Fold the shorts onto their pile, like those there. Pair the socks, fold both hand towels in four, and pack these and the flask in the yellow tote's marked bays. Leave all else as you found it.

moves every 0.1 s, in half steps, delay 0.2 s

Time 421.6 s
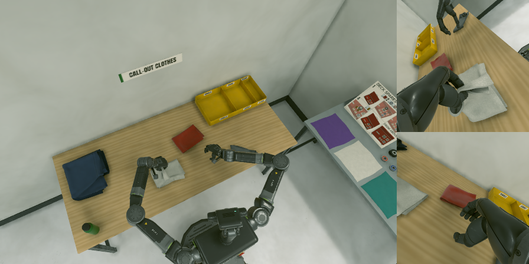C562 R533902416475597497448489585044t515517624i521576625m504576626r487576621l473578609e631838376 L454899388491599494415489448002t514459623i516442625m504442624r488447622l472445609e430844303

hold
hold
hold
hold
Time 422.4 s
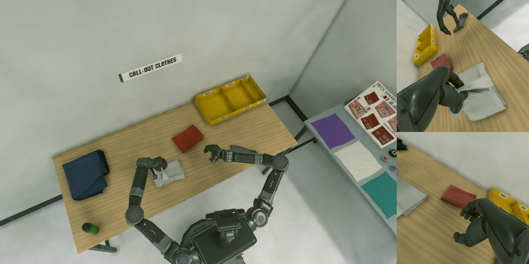C562 R533902416475597497448489585044t515517624i521576625m504576626r487576621l473578609e632838376 L454899388491599494415490448002t514459623i516442625m504442624r488447622l472445609e430844304

hold
L508502503499500502500
L517506507498502503500
L527512513496502507500
L532514517496502509500
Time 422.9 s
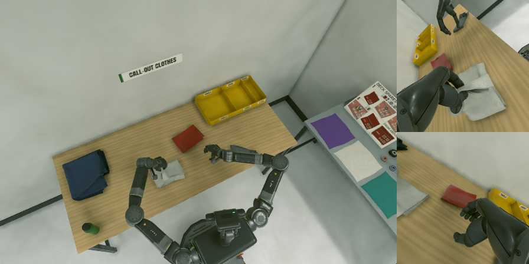C562 R533902416475597497448489585044t515517624i521576625m504576626r487576621l473578609e632838376 L455899388491599494415489448002t514459623i516442625m504442624r488447622l472445609e431844305

L537518517496502509500
L537522517496502509500
L536526519495504511500
L534528518495504511500
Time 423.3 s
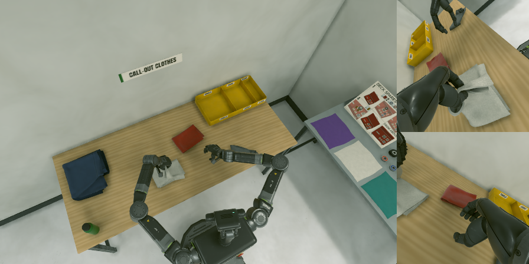C562 R533902416475597497448489585044t515517624i521576625m504576626r487576621l473578609e632838376 L463904392484598490416481450002t515459623i516442624m504442624r488447622l472445609e437845312

L532530514493502510500e540506534
L528530512493502510500e541506532
L526530512496502509500e539510531
L524534511496502509500
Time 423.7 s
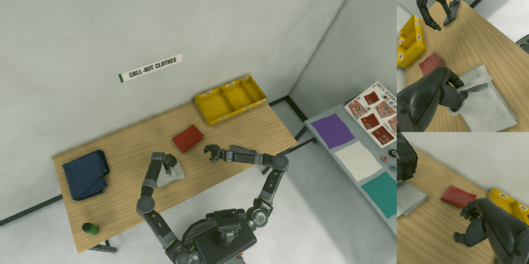C562 R533902416475597497448489585044t515517624i521576625m504576626r487576621l473578609e632838376 L469911396476596486416472453002t515459623i516442624m504442624r488447622l472445609e445846319

L522540510496502509500
L522540510496502509500
L519538508496500509500
L516534506497500508500
